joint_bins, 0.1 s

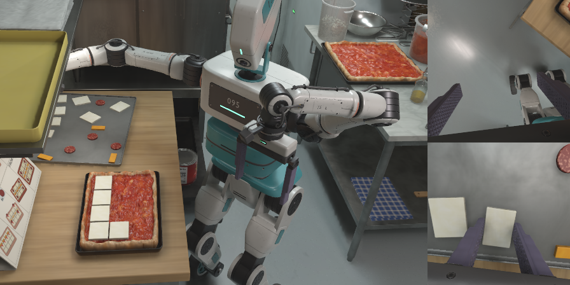R joints 94 73 -103 52 96 -84 -150, 430 -660 17, 0 0 -100, 79 61 0, 48. L joints -25 135 49 94 132 -99 36, 406 287 303, 0 0 -100, 0 -100 0, 128. Torso joints 325. Base. Camera 1241 739 1114, -65 -48 -59, -63 77 7

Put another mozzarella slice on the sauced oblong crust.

130 128 129 128 127 126 128 92 128 128 128 128 128 128 128 255 128 128 128 128
